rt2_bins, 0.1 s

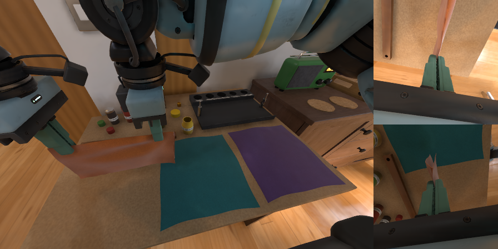R 448 9 164, 0 0 -100, -100 -1 0, 2. L 448 190 166, 0 1 -100, -100 0 0, 2. Base. Head -11 43. Camera 251 -16 367, 72 -15 -68, -20 -98 0

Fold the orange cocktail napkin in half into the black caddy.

0 128 128 128 128 128 128 255 128 128 128 128 128 128 255 131 115 128 128 128
